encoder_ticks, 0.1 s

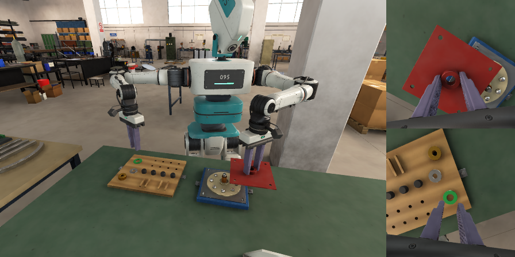R joints 97 102 -99 126 87 -89 72, 290 -446 88, 0 0 -100, -75 -66 0, 28. L joints 90 12 -92 74 -90 89 -96, 515 30 91, 0 1 -100, 37 -93 -1, 40. Torso joints 368. Base. Camera 1061 -263 539, -90 10 -43, 11 99 1
3153,3206,921,3477,3044,1034,2870,28,3069,2181,1007,2887,1026,3059,956,40,368,0,0,2048

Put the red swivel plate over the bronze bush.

3152,3208,921,3478,3044,1035,2869,28,3071,2089,1011,2827,1027,3060,986,0,368,0,0,2048
